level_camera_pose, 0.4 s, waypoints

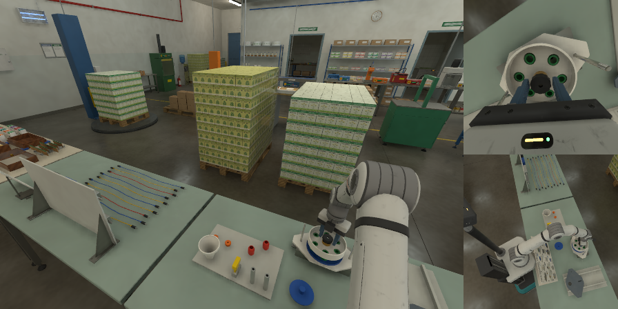R 412 715 568, 0 100 0, 67 0 -74, 48. Base. Camera 838, 0 48 88, 100 0 0
R603679392500600500567500426048 B500500500

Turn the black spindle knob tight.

R603679392500600500574500433008
